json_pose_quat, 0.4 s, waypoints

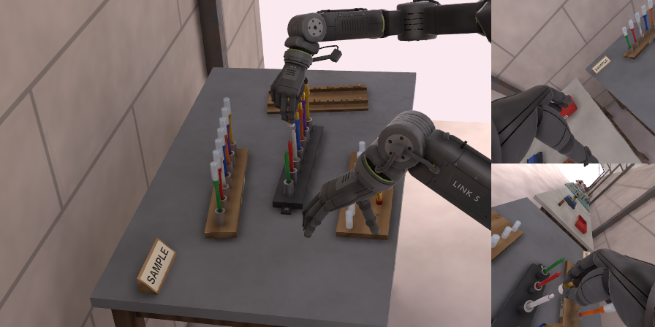R 555 -117 973, 12 9 -99, 19 98 11, 1, tips 13 33 105, 21 49 106, 5 44 105, -9 36 48, -18 35 43. L 364 437 1117, 0 0 -100, -100 0 0, 81, tips 13 10 103, 18 -89 104, 3 -90 105, -11 -90 102, -24 -88 86. Base. Camera 217 1435 1929, 23 -80 -56, -97 -22 -9
{"right": {"position": [0.555, -0.117, 0.973], "rotation": [0.054, 0.097, 0.993, 0.050], "gripper": 0.001, "thumb": [0.013, 0.033, 0.105], "index": [0.021, 0.049, 0.106], "middle": [0.005, 0.044, 0.105], "ring": [-0.009, 0.036, 0.048], "little": [-0.018, 0.035, 0.043]}, "left": {"position": [0.364, 0.437, 1.117], "rotation": [0.001, 0.707, -0.707, 0.000], "gripper": 0.081, "thumb": [0.013, 0.010, 0.103], "index": [0.018, -0.089, 0.104], "middle": [0.003, -0.090, 0.105], "ring": [-0.011, -0.090, 0.102], "little": [-0.024, -0.088, 0.086]}, "base": [0.000, 0.000, 0.000]}

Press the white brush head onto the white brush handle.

{"right": {"position": [0.552, -0.124, 0.964], "rotation": [0.058, 0.097, 0.992, 0.050], "gripper": 0.000, "thumb": [0.013, 0.039, 0.102], "index": [0.019, 0.043, 0.103], "middle": [0.006, 0.044, 0.105], "ring": [-0.008, 0.035, 0.048]}, "left": {"position": [0.363, 0.437, 1.117]}}
